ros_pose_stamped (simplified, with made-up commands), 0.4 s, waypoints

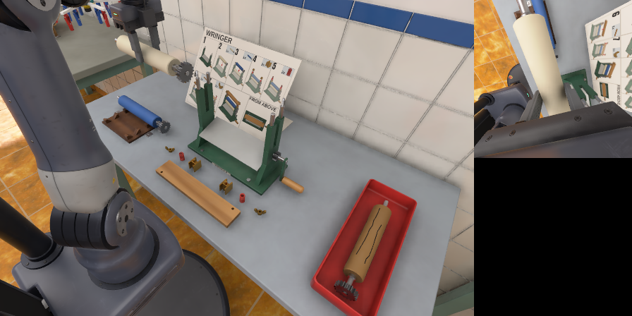R 398 239 319, 0 1 -100, 100 0 0, 44. Camera 42 -352 607, 54 43 -73, 63 -77 2
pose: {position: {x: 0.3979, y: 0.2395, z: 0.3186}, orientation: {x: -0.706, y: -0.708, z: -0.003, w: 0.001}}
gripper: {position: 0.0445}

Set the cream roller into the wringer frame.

pose: {position: {x: 0.4527, y: 0.1006, z: 0.3352}, orientation: {x: -0.707, y: -0.707, z: -0.002, w: -0.001}}
gripper: {position: 0.0348}
